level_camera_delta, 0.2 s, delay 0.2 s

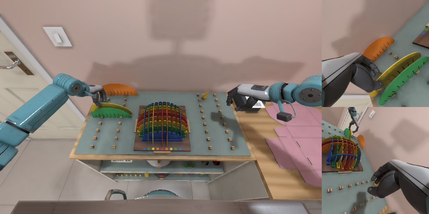R 298 411 328, -9 99 11, -63 -14 77, 20, tips 15 30 124, 21 64 125, 4 64 125. L -314 527 442, 0 100 -9, -10 -9 -99, 26, tips 15 -27 124, 22 -67 125, 4 -67 125. Base. Head 0 52. Camera 626, 0 79 61, 100 0 0

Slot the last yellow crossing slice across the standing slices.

R500500500500500500501t500500500i500500500m500500500 L533495501506490501499t500500500i500500500m500500500 E499500
